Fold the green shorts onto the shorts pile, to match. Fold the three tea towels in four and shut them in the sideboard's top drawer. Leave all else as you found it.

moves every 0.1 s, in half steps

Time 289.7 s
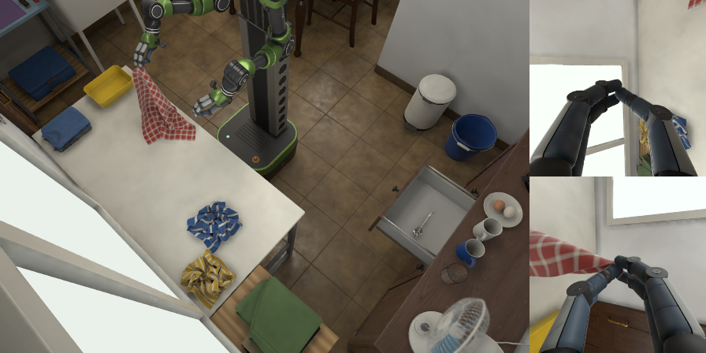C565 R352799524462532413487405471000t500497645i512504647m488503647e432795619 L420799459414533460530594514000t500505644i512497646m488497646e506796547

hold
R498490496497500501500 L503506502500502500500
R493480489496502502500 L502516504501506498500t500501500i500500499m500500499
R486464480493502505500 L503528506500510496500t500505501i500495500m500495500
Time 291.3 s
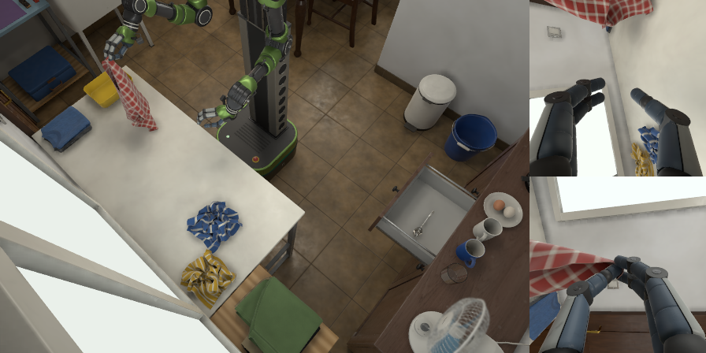C565 R336766504455505411498400495000t500497645i512504647m488503646e410799600 L421827465411543488543590505037t500528646i512474647m488474646e504796547

R472440468486502508500 L505548512500516493500t500503500i500496500m500496500
R478450474490502506500 L504538509501512494500t500505500i500494500m500495500
R483462481491502504500 L503528506500510496500
R492476491 L504516505
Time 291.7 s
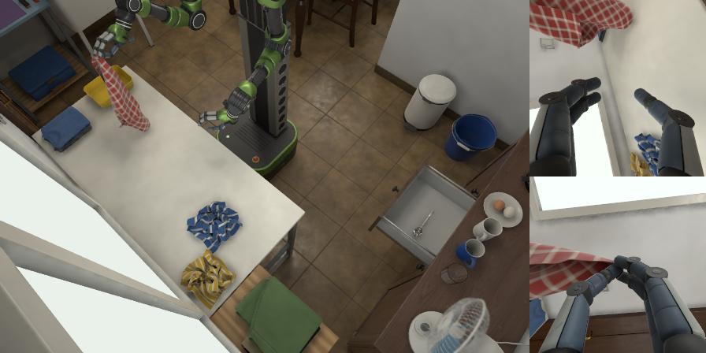C565 R331757499453498412501400502000t500497645i512504647m488503646e404798594 L422834467411546496546589502048t500533646i512468647m488468646e503797546

R498488496 Li500499500
L502502504m500499500
hold
hold
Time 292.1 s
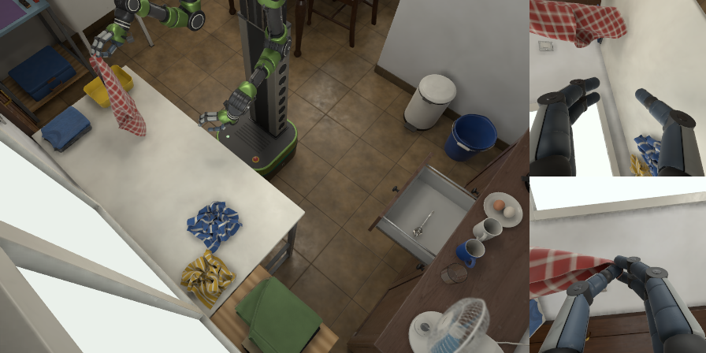C565 R331756498453496412501400503000t500497645i512504647m488503646e403798593 L422835467412547497547588501050t500534646i512467647m488467646e503797546

hold
hold
hold
hold
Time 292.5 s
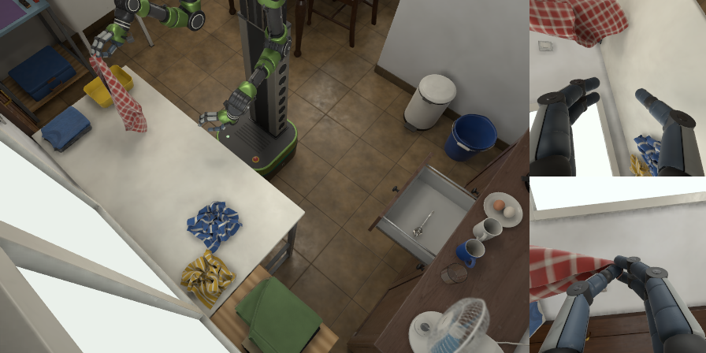C565 R331756498453496412501400503000t500497645i512504647m488503646e403798593 L422836467412547497547588501050t500534646i512467647m488467646e503797546

hold
hold
hold
hold
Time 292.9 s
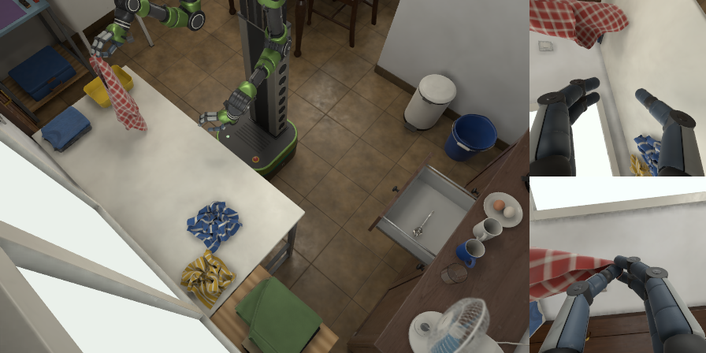C565 R331756498453496412501400503000t500497645i512504647m488503646e403798593 L422835467412547497547588501050t500534646i512467647m488467646e503797546

hold
hold
hold
hold
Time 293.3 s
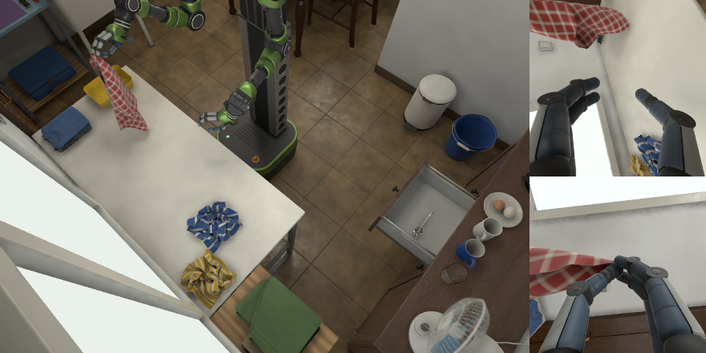C565 R331756498453496412501400503000t500497645i512504647m488503646e403798593 L422835467412547497547588501050t500534646i512467647m488467646e503797546

hold
hold
hold
hold
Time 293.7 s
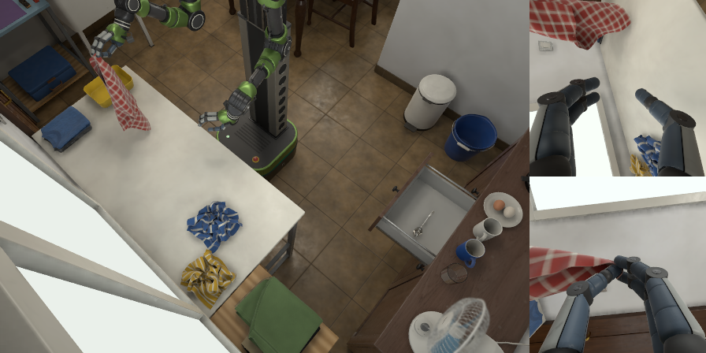C565 R331756498453496412501400503000t500497645i512504647m488503646e403798593 L422835467412547497547588501050t500534646i512467647m488467646e503797546

hold
hold
hold
hold
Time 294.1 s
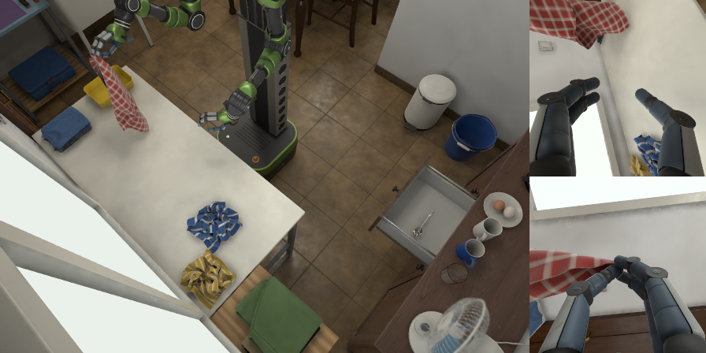C565 R331756498453496412501400503000t500497645i512504647m488503646e403798593 L422835467412547497547588501050t500534646i512467647m488467646e503797546

hold
hold
hold
hold
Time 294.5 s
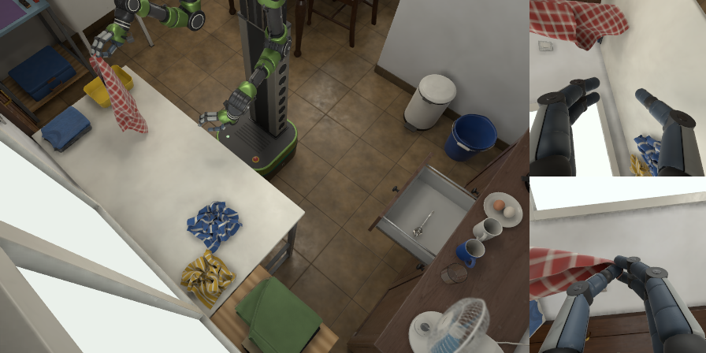C565 R331756498453496412501400503000t500497645i512504647m488503646e403798593 L422835467412547497547588501050t500534646i512467647m488467646e503797546

hold
hold
hold
hold
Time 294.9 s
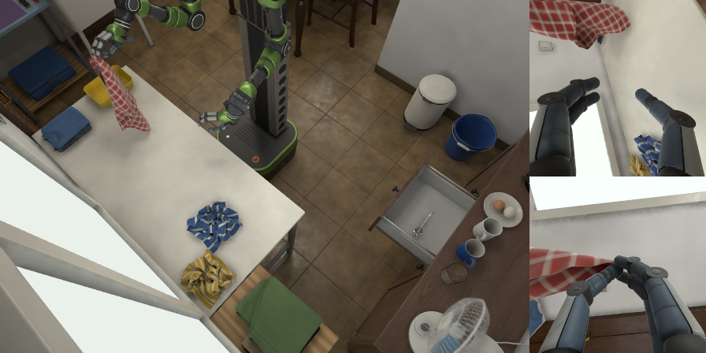C565 R331756498453496412501400503000t500497645i512504647m488503646e403798593 L422835467412547497547588501050t500534646i512467647m488467646e503797546

hold
hold
hold
hold
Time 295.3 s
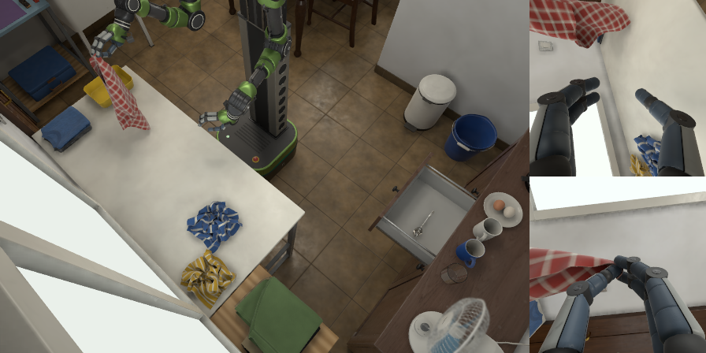C565 R331756498453496412501400503000t500497645i512504647m488503646e403798593 L422835467412547497547588501050t500534646i512467647m488467646e503797546

hold
hold
hold
hold
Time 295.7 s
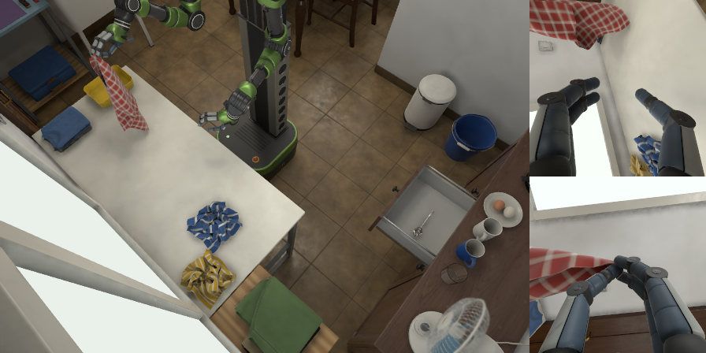C565 R331756498453496412501400503000t500497645i512504647m488503646e403798593 L422835467412547497547588501050t500534646i512467647m488467646e503797546

hold
hold
hold
hold
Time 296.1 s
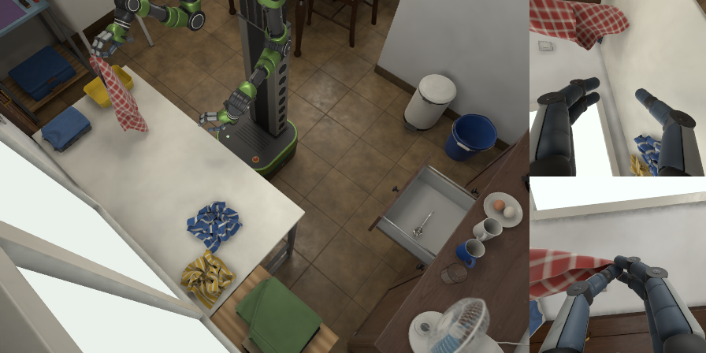C565 R331756498453496412501400503000t500497645i512504647m488503646e403798593 L422835467412547497547588501050t500534646i512467647m488467646e503797546

hold
hold
hold
hold
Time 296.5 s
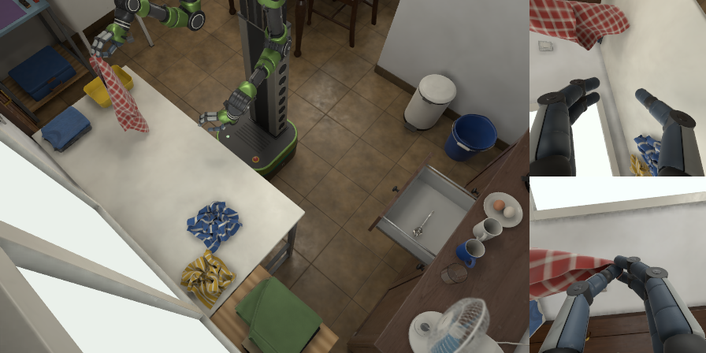C565 R331756498453496412501400503000t500497645i512504647m488503646e403798593 L422835467412547497547588501050t500534646i512467647m488467646e503797546

hold
hold
hold
hold
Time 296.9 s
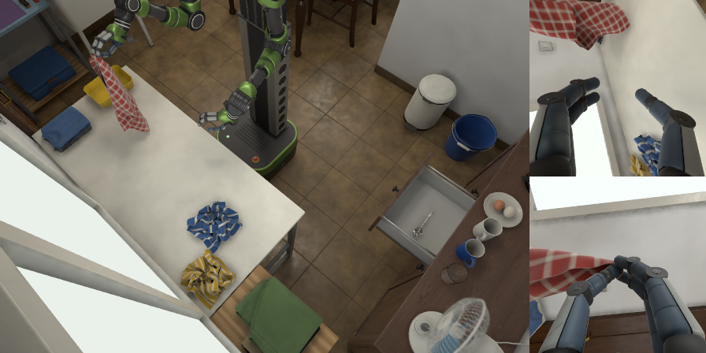C565 R331756498453496412501400503000t500497645i512504647m488503646e403798593 L422835467412547497547588501050t500534646i512467647m488467646e503797546

hold
hold
hold
hold
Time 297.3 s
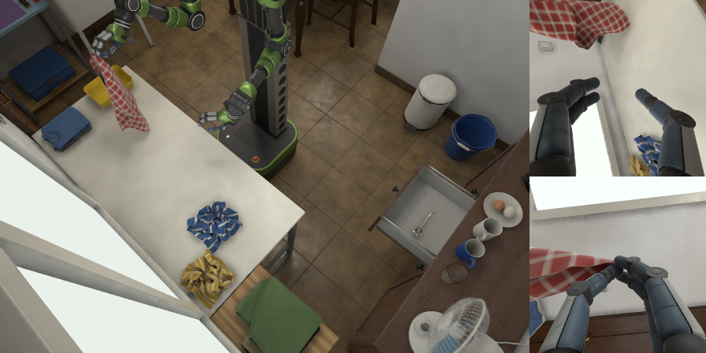C565 R331756498453496412501400503000t500497645i512504647m488503646e403798593 L422835467412547497547588501050t500534646i512467647m488467646e503797546

hold
hold
hold
hold
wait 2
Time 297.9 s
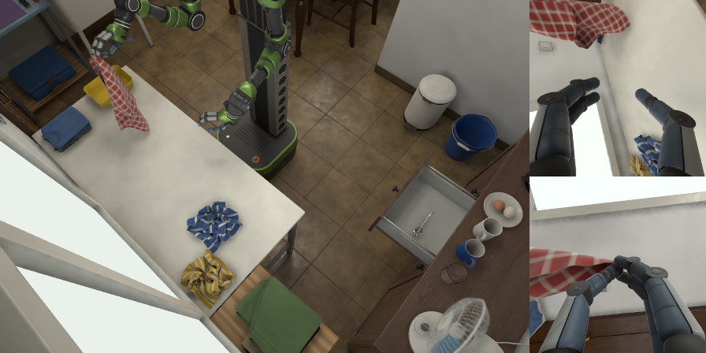C565 R331756498453496412501400503000t500497645i512504647m488503646e403798593 L422835467412547497547588501050t500534646i512467647m488467646e503797546

hold
hold
hold
hold
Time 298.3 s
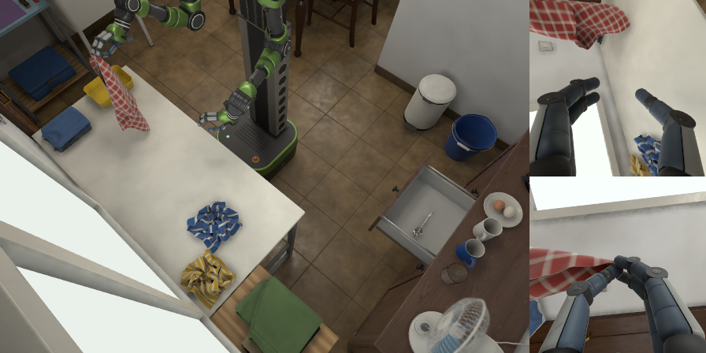C565 R331756498453496412501400503000t500497645i512504647m488503646e403798593 L422835467412547497547588501050t500534646i512467647m488467646e503797546

hold
hold
hold
hold
